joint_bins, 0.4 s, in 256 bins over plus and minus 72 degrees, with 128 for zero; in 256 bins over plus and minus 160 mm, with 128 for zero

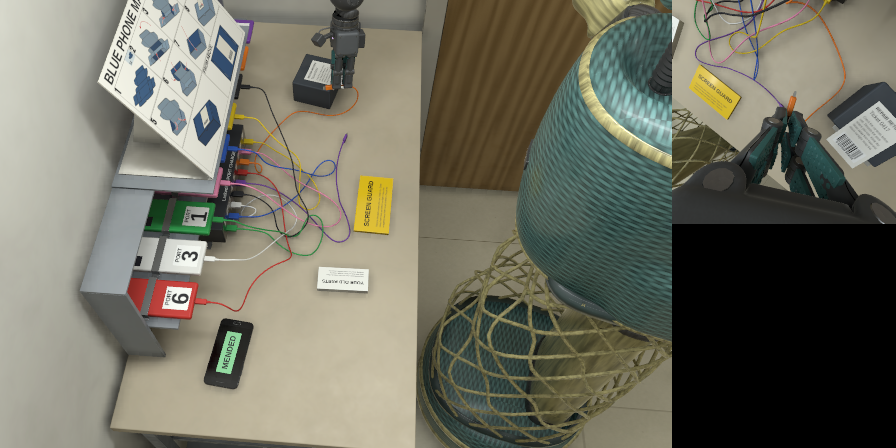R joints 113 55 48 111 -71 -54 11, 668 -265 184, -4 27 -96, 51 -82 -26, 6. Torso joints 817. Base. Camera 298 850 1396, 17 -50 -85, -95 -33 0

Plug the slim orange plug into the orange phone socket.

107 132 145 100 179 116 92 0 128 128 128 128
